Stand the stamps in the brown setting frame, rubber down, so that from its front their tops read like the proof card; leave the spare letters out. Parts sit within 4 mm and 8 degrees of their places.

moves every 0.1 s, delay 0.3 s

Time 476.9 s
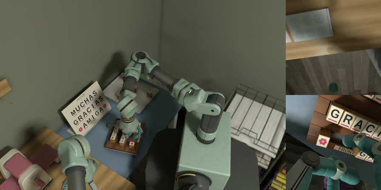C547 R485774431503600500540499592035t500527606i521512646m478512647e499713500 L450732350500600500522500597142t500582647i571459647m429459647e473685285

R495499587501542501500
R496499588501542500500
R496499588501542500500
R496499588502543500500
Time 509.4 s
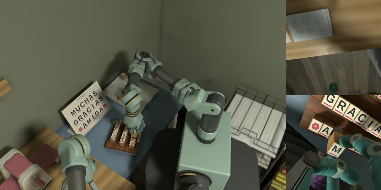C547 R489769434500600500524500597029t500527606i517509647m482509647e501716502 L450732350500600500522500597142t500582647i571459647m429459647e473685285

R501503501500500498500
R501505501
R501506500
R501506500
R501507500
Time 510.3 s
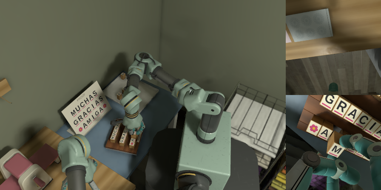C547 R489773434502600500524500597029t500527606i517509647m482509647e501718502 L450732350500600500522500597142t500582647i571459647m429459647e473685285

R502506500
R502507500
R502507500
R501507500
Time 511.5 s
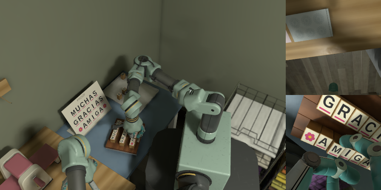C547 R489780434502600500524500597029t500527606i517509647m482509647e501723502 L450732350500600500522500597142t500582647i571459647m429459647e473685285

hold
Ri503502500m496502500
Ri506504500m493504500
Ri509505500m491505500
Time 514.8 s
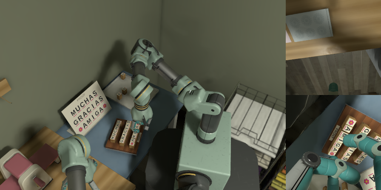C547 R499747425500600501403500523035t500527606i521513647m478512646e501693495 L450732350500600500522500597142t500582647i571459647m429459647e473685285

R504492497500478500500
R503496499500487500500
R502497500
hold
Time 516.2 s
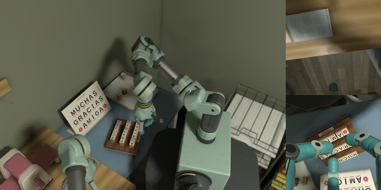C547 R502742423500600500404500472038t500481644i527516647m473516646e502688493 L450732350500600500522500597142t500582647i571459647m429459647e473685285

Rt500470499i521512500m477513500
Rt500482500
Rt500490499i508505499
Ri504503499
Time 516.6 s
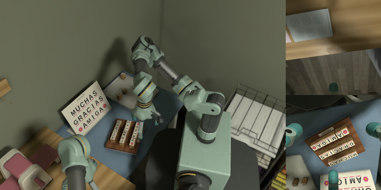C547 R502742423500600500404500472110t500438648i555531648m445532647e502688493 L450732350500600500522500597142t500582647i571459647m429459647e473685285

hold
Rt500499500i502501500
hold
hold
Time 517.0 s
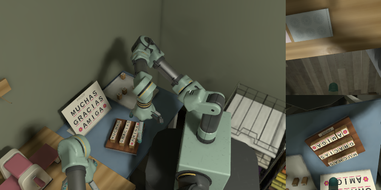C547 R502742423500600500404500472142t500419647i569540647m429541647e502688493 L450732350500600500522500597142t500582647i571459647m429459647e473685285

hold
hold
hold
hold
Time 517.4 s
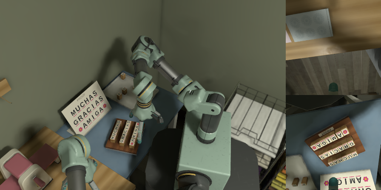C547 R502742423500600500404500472142t500418647i571541647m429541647e502688493 L450732350500600500522500597142t500582647i571459647m429459647e473685285

hold
hold
hold
hold
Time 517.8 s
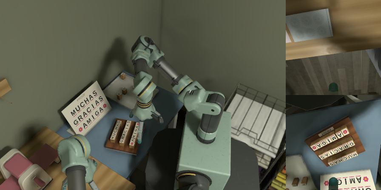C547 R502742423500600500404500472142t500418647i571541647m429541647e502688493 L450732350500600500522500597142t500582647i571459647m429459647e473685285

done
